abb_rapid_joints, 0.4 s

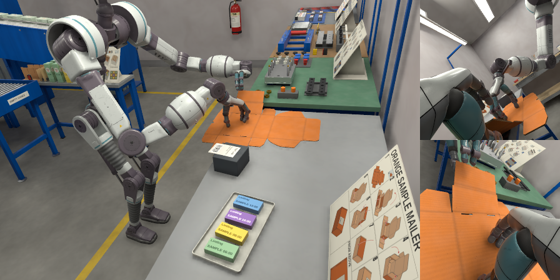R joints 52 15 -44 102 33 -75 0, 656 104 823, 1 0 -100, 64 77 1, 68, tips 21 14 153, 30 102 155, 6 102 154. L joints 33 48 -10 79 137 -81 -96, 614 360 884, 17 -76 -63, -7 63 -77, 56, tips 21 -20 153, 30 -96 154, 5 -96 154. Torso joints 491. Base. Camera 1089 -1250 1565, -34 79 -51, 93 34 -10
T_ROB_R: MoveAbsJ [51.6,14.7,-44.1,102.0,33.0,-74.8,-0.3], vmax, fine, tool0;
T_ROB_R: g_MoveTo 68.4;
T_ROB_R: Set_thumb [21.2,13.5,153.1];
T_ROB_R: Set_index [29.6,102.3,154.5];
T_ROB_R: Set_middle [5.8,102.4,154.3];
T_ROB_L: MoveAbsJ [32.6,48.2,-9.9,78.9,137.4,-81.4,-96.4], vmax, fine, tool0;
T_ROB_L: g_MoveTo 56.0;
T_ROB_L: Set_thumb [21.1,-19.5,153.1];
T_ROB_L: Set_index [29.7,-95.7,154.4];
T_ROB_L: Set_middle [5.3,-96.2,154.3];
Set_torso [491.1];
Set_base [0.0,0.0,0.0];

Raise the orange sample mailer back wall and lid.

T_ROB_R: MoveAbsJ [49.0,16.0,-45.2,104.4,27.5,-69.3,-1.0], vmax, fine, tool0;
T_ROB_R: g_MoveTo 67.8;
T_ROB_R: Set_thumb [21.4,13.2,153.2];
T_ROB_R: Set_index [29.6,101.3,154.6];
T_ROB_R: Set_middle [5.9,102.6,154.6];
T_ROB_L: MoveAbsJ [38.3,55.9,-15.5,78.5,136.2,-83.3,-79.2], vmax, fine, tool0;
T_ROB_L: Set_thumb [21.0,-19.6,153.1];
